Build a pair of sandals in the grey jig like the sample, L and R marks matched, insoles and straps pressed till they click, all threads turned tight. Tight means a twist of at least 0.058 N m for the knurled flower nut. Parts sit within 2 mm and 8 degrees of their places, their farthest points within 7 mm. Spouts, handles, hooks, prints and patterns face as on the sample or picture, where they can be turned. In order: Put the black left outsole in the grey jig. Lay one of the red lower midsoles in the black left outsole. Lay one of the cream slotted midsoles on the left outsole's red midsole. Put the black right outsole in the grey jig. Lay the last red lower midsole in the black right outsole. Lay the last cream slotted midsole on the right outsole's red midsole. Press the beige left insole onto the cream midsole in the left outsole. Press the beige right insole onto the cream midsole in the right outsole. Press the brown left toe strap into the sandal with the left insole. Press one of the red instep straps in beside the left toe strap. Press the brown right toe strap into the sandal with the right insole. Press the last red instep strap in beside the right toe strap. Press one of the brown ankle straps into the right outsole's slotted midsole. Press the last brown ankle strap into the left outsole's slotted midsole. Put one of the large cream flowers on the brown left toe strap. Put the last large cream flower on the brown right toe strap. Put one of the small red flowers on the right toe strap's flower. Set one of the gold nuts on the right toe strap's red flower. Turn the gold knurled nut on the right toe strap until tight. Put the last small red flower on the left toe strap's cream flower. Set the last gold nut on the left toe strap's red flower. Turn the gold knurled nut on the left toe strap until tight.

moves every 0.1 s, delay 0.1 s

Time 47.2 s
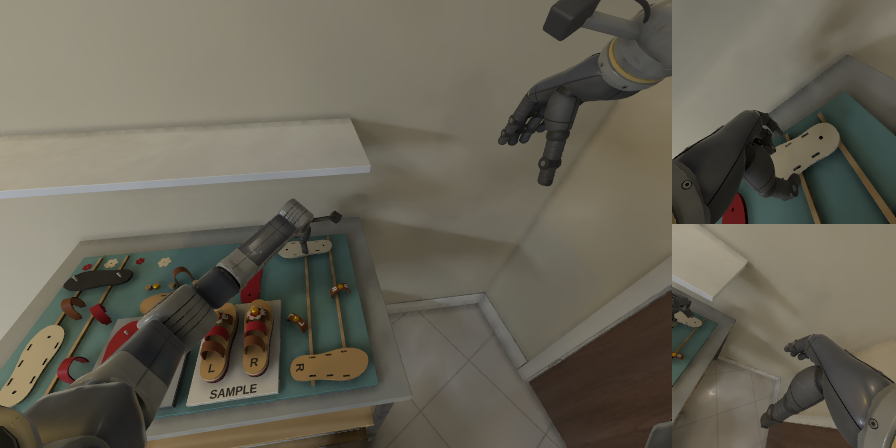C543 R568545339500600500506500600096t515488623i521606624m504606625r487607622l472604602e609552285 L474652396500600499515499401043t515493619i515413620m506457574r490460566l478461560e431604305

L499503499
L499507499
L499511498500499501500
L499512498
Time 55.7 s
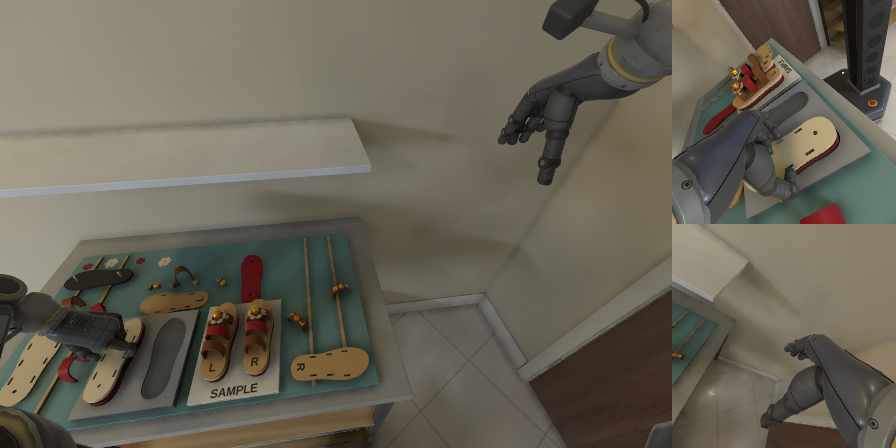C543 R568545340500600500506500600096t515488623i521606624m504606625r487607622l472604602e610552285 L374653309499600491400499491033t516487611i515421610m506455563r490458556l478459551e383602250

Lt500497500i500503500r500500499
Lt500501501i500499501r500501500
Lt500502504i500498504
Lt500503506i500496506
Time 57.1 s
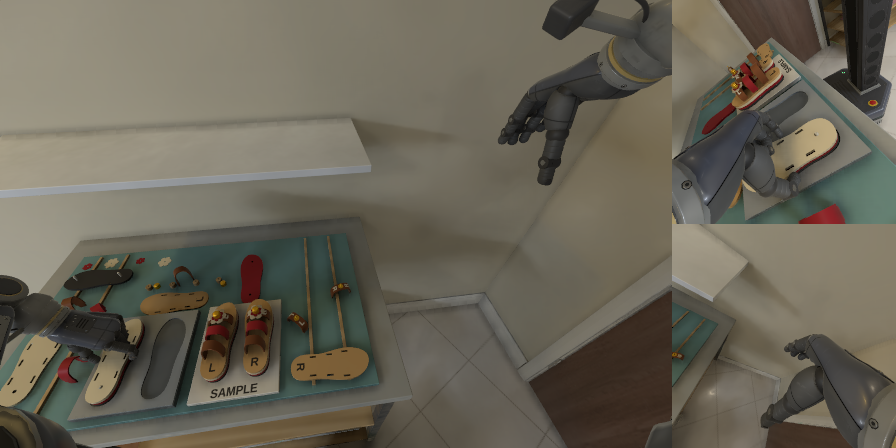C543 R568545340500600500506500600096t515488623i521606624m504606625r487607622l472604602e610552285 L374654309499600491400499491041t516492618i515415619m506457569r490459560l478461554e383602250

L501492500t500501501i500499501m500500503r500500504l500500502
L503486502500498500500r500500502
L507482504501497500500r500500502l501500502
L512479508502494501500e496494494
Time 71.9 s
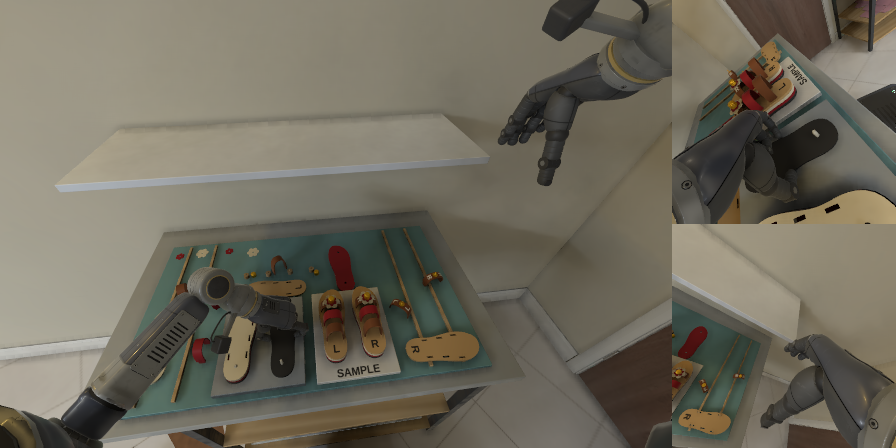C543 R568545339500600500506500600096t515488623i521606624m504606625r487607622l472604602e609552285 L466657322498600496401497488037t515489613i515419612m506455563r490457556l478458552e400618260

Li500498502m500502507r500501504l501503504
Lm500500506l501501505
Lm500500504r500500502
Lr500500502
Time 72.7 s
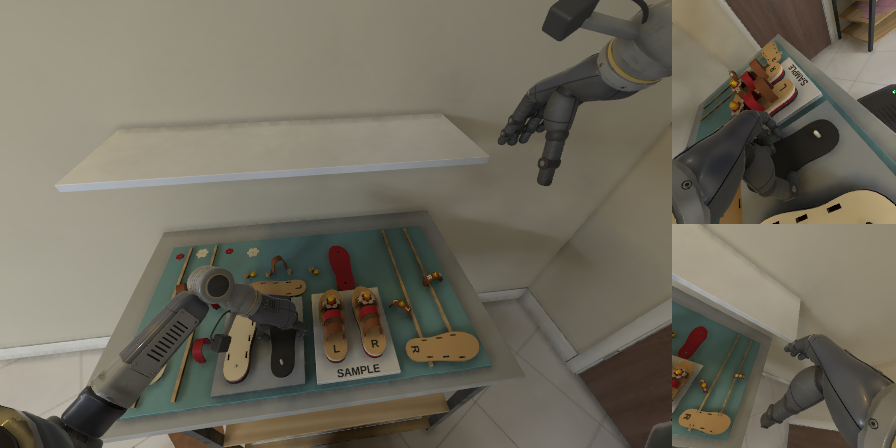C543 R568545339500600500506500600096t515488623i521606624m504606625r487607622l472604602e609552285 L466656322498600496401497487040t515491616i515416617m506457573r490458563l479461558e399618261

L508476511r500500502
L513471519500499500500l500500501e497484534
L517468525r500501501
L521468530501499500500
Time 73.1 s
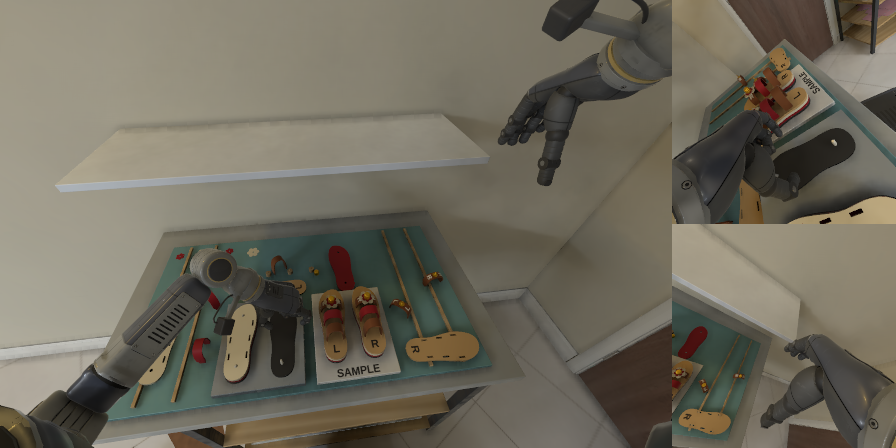C543 R568545339500600500506500600096t515488623i521606624m504606625r487607622l472604602e610552285 L469646327498600495401497487041t515492617i515415618m506457574r490459565l478461559e399613270

L523471532m500500501
L524481534501499499500
L524493535
L524508535502499499500e521489529
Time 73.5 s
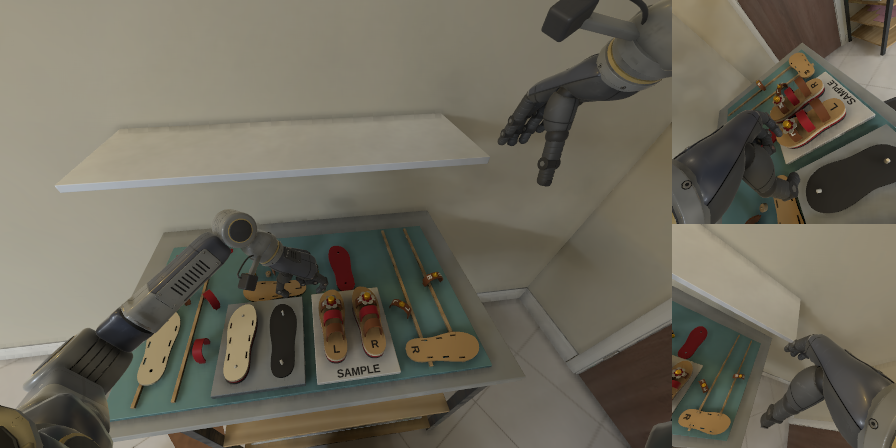C543 R568545339500600500506500600096t515488623i521606624m504606625r487607622l472604602e609552285 L479635341498600496401498486041t515491617i515415618m506457574r490459566l478461560e403605289

L524519535
L524524536502499500500
L525526536
L524525536502499500500
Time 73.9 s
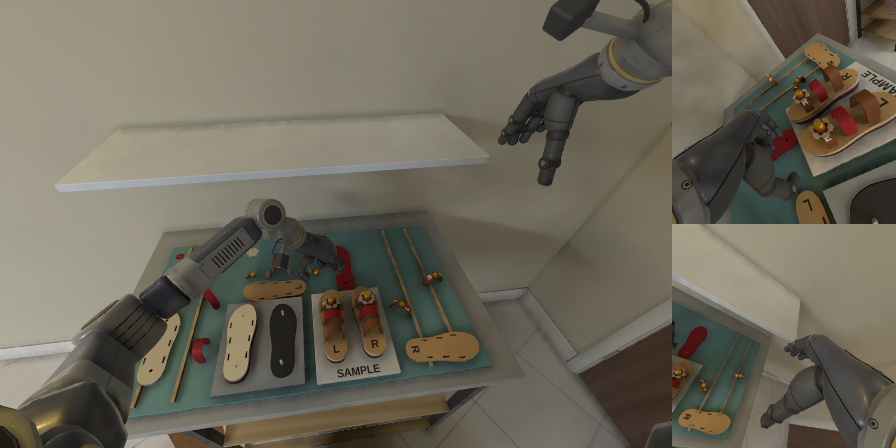C543 R568545339500600500506500600096t515488623i521606624m504606625r487607622l472604602e609552285 L490641357499600497401498485041t515491617i515415618m506457575r490459566l478461560e414601300

L523522535
L519519529
L514516522502499499500
L507512513
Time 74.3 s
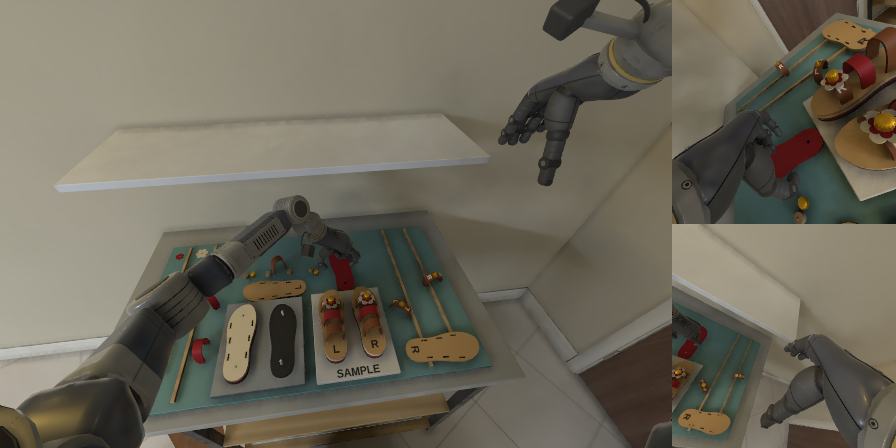C543 R568545339500600500506500600096t515488623i521606624m504606625r487607622l472604602e609552285 L501651371499600498401498484041t515491617i515415618m506457575r490459566l478461560e430598309

L502508505
L500504501
hold
L499499499500500500500
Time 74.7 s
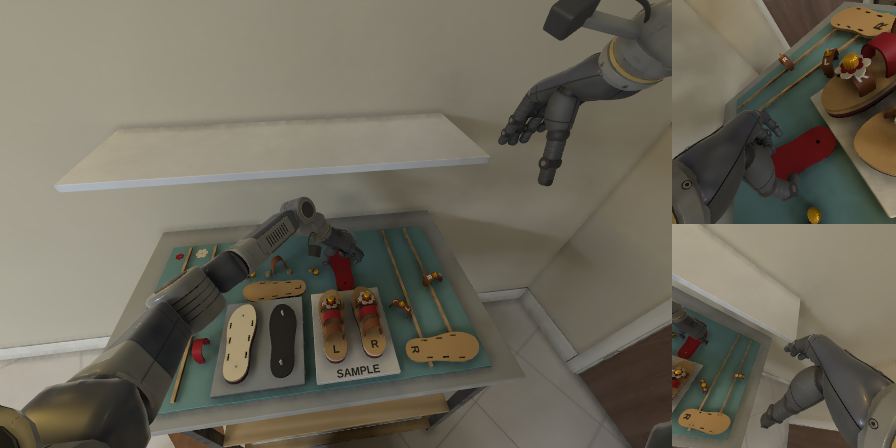C543 R568545339500600500506500600096t515488623i521606624m504606625r487607622l472604602e609552285 L503655376499600499401499483041t515491617i515415618m506457575r490459566l478461560e436597310

hold
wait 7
L498503498
L498507498501500500500
L498511499
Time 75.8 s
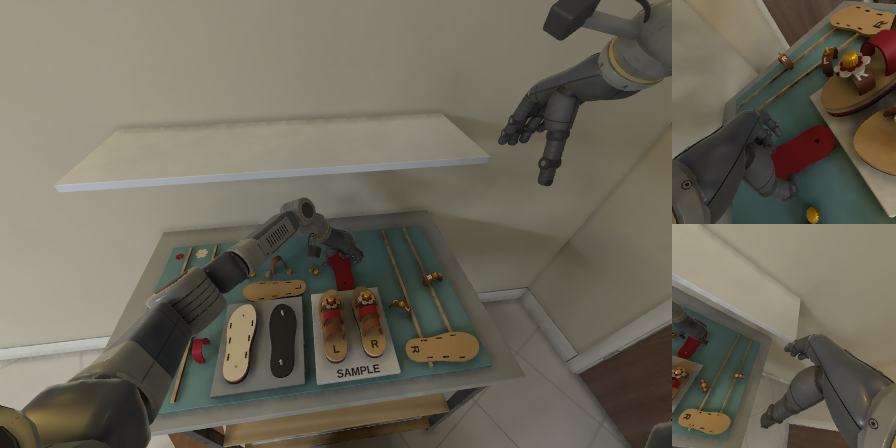C543 R568545339500600500506500600096t515488623i521606624m504606625r487607622l472604602e609552285 L503656375499600499401499483041t515491617i515415618m506457575r490459566l478461560e436597310

L499513499
L499510498
L500505498t500498496i500505494
L499503499t500495492i500505492
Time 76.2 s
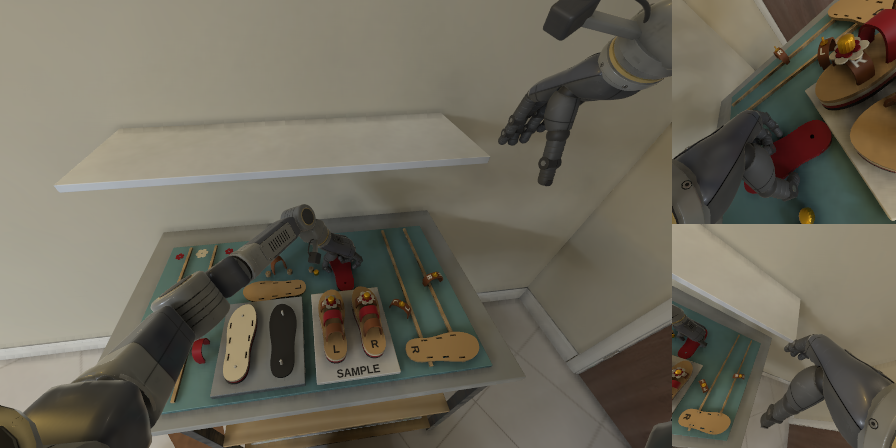C543 R568545339500600500506500600096t515488623i521606624m504606625r487607622l472604602e609552285 L503660375499600500401499483041t515491617i515415617m506457575r490459566l478461560e437599309

L499504499i500505493
L499504499t501495494i501504496e501497501
L499504498t501496496i500501499
Lt499500501i500501500
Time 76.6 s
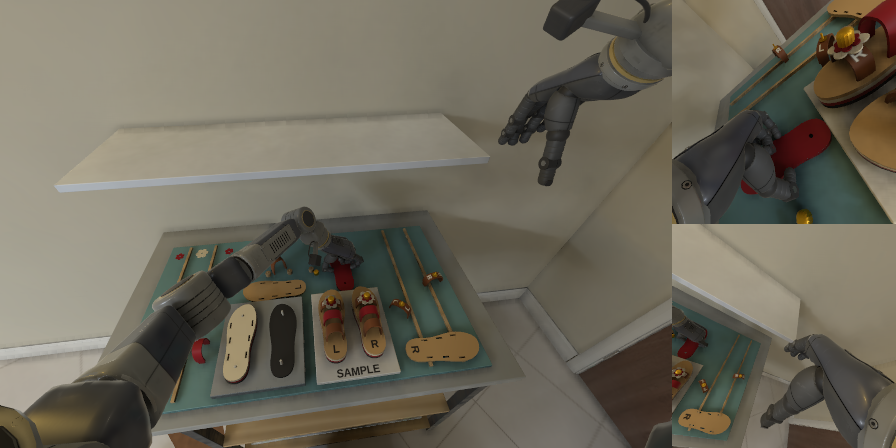C543 R568545339500600500506500600096t515488623i521606624m504606625r487607622l472604602e609552285 L503662376499600500401499483032t516486608i516421609m506457575r490459566l478461560e437599309

Lt499498502i500505500m500500498r500500499l501500499
L499501499m500500497r500500497l501500498
L499500499500500500500t500496499i501506498m500500497l500500497
Li501505498m500500497r500500497
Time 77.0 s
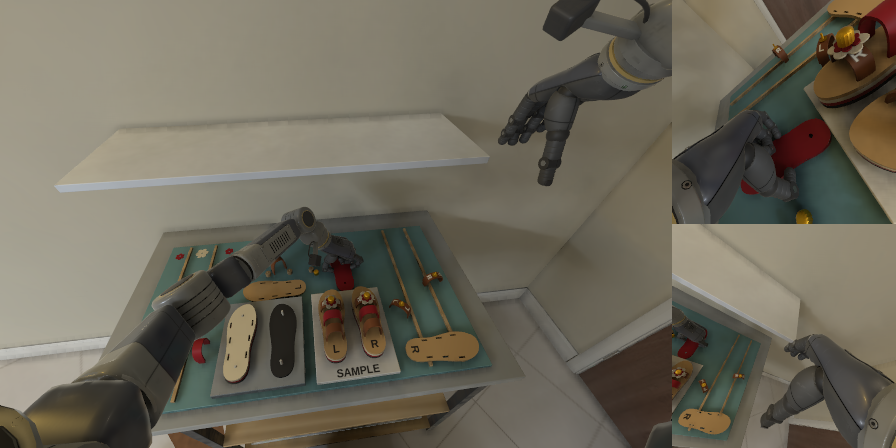C543 R568545339500600500506500600096t515488623i521606624m504606625r487607622l472604602e609552285 L503662376500600500401500483032t515486610i516421609m506457572r490459564l479461558e437599310

hold
Lt500495499m500500498l500499499
Lt500494499i501506498m500499498r499499498l501499498
hold
Lt500493500i501508498m500500498r500499498l500500498
Lt500492499m500500497r500499498
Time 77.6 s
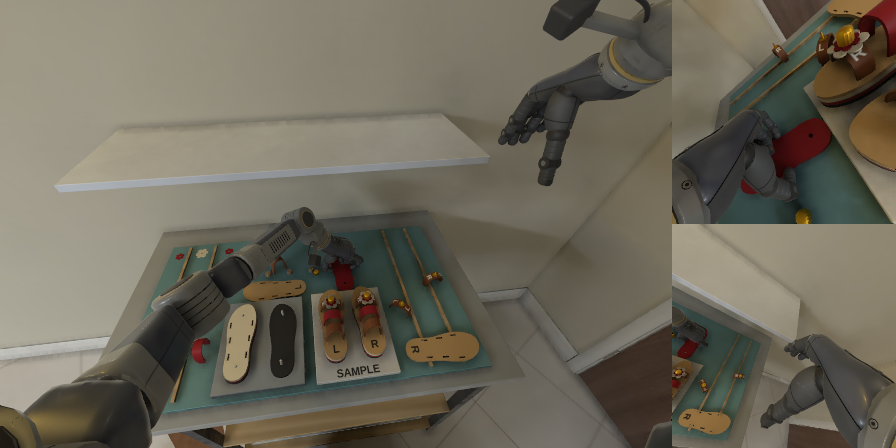C543 R568545339500600500506500600096t515488623i521606624m504606625r487607622l472604602e609552285 L503662376500600500401500483033t516486609i516421608m506456568r490459560l479460555e437599309

L499498499
L499495499t500490499i501510497m500499498r500499498l500499498
L501488498
L505480498t501489498i502511497m500500498r500499498
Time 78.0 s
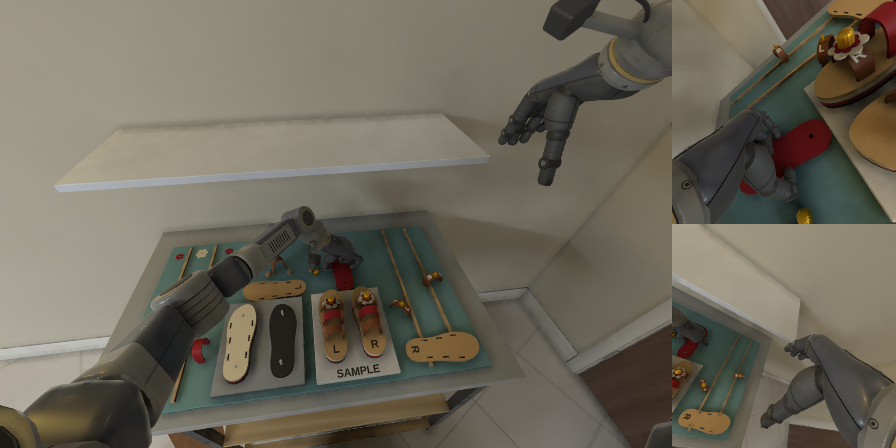C543 R568545339500600500506500600096t515488623i521606624m504606625r487607622l472604602e609552285 L503661375499600500401499483033t516486609i516421608m506455565r490458558l478459553e437599309

L512474497
L521471495
L531474493
L539479491
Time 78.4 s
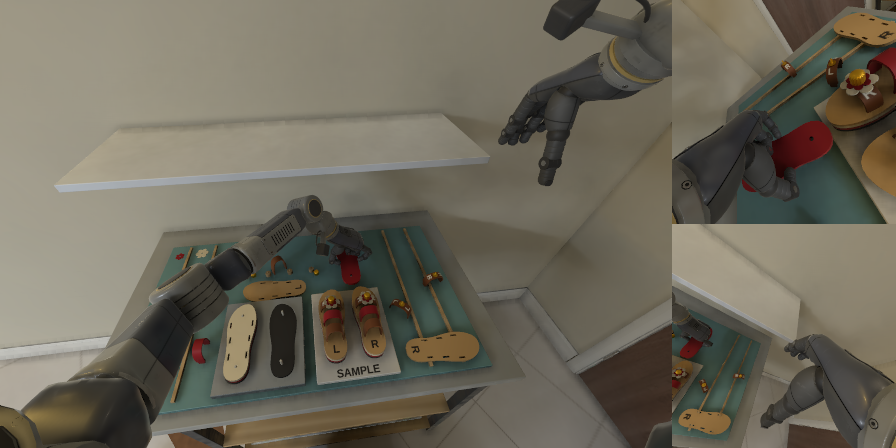C543 R568545339500600500506500600096t515488623i521606624m504606625r487607622l472604602e609552285 L510650374500600500401500483032t516486609i516422608m506456564r490457557l478459552e437596311

L546486488
L548491486500501500500e530490505
L547492482e528490504
L543489479e523492501
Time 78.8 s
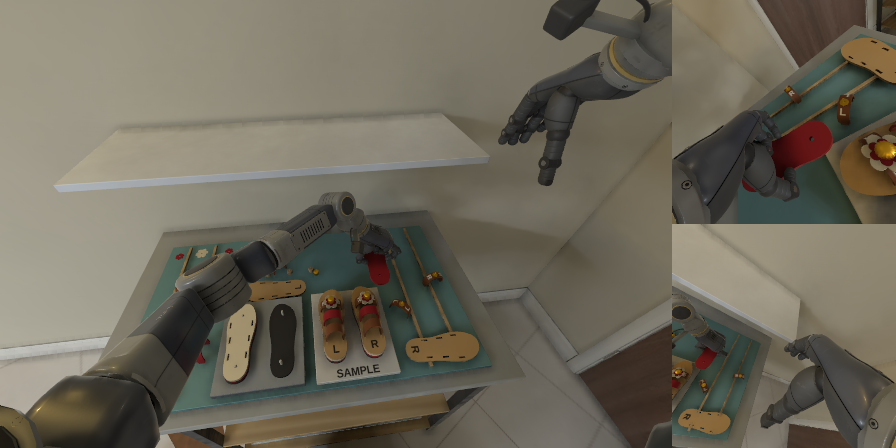C543 R568545339500600500506500600096t515488623i521606624m504606625r487607622l472604602e609552285 L530645369499600500401499484032t516486609i516422608m506456563r490457557l478459552e447592314

L532485472501501499500
L519482467
L500481465500501500500
L484481464500501500500
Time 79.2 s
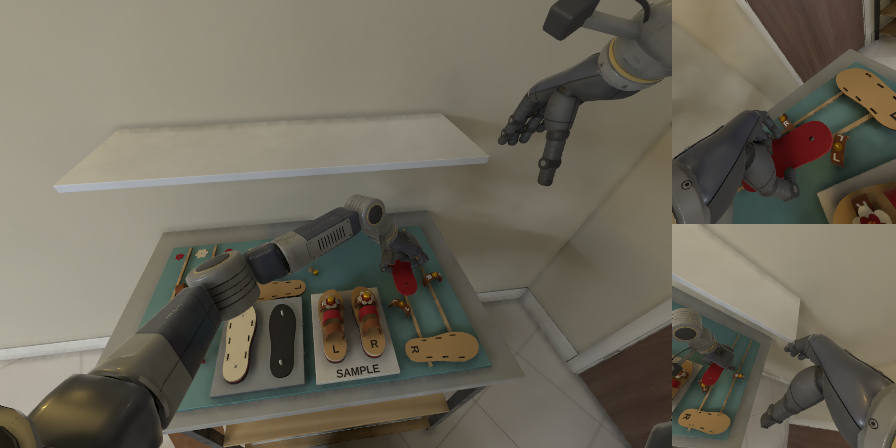C543 R568545339500600500506500600096t515488623i521606624m504606625r487607622l472604602e609552285 L542639357500600501401500485032t516486609i517422608m506456563r490457557l478459552e451591314

L470484466e460507496
L461488469499501500500
L455491473499501500500
L453494475
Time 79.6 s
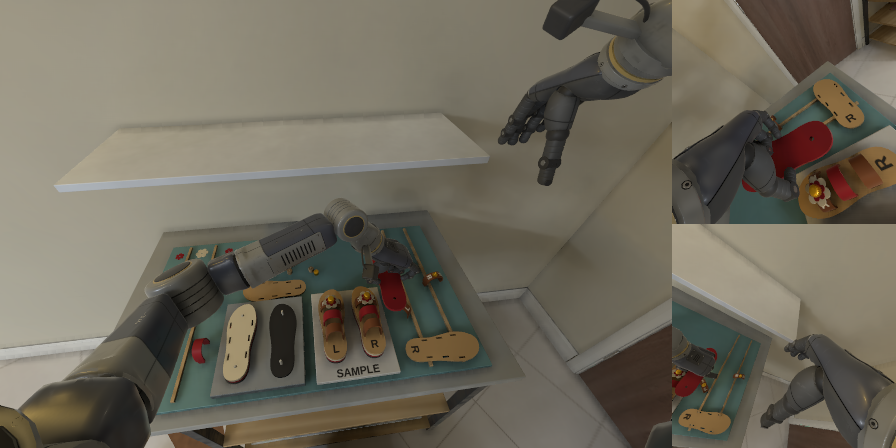C543 R568545339500600500506500600096t515488623i521606624m504606625r487607622l472604602e609552285 L529632343500600501401500486032t516486609i517422608m506456563r490457557l478459552e435594312

L451497477e458511479
L450499478e459509476
L450499479499501501500e461510472
L450500480e464510469
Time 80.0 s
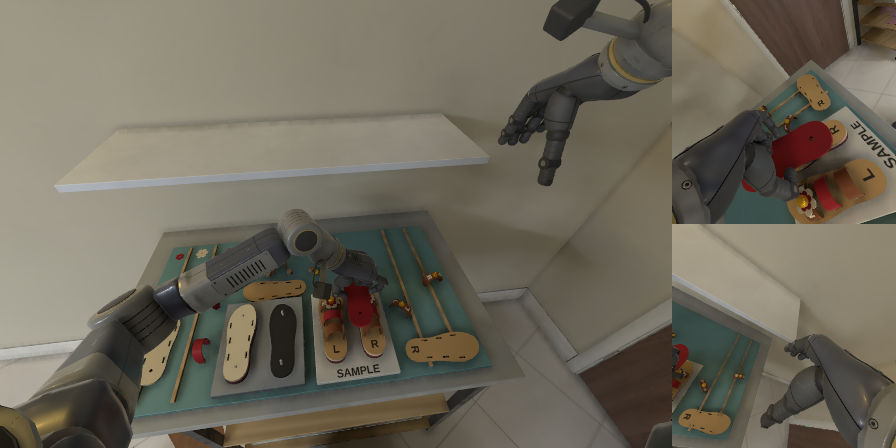C543 R568545339500600500506500600096t515488623i521606624m504606625r487607622l472604602e609552285 L508631334500600501401500486032t516486609i517422608m506456563r490457557l478459552e416600303

L450502482500501500500e466510466
L450505483500501500500e469510462
L452511483e474511459
L455518484499501501500e479511457
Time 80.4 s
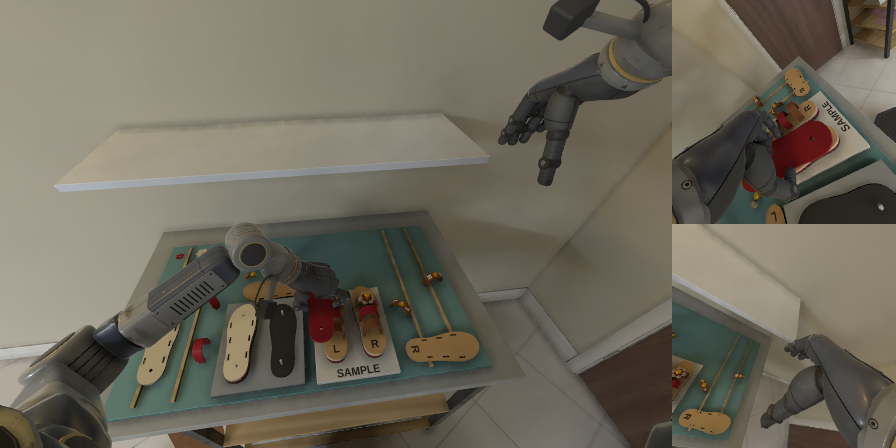C543 R568545339500600500506500600096t515488623i521606624m504606625r487607622l472604602e609552285 L487633326500600501401500487032t516486609i517422608m506456563r490457557l478459552e401604287

L458525486e484512457
L462528488e489511458
L470526490e494509466
L479522493
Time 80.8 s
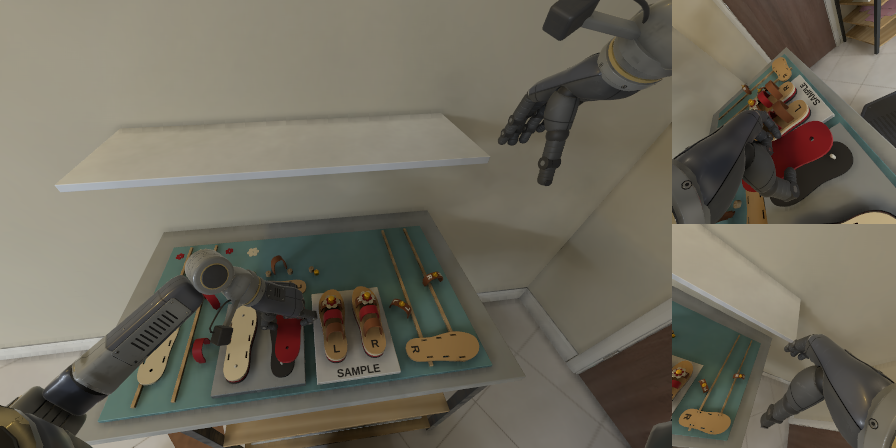C543 R568545339500600500506500600096t515488623i521606624m504606625r487607622l472604602e610552285 L470644321500600500401500488032t516486609i517422608m506456563r490457557l478459552e394610268

L488515496
L495509498
L498504499i501509498m500499499r500500499l500499499
L499501499
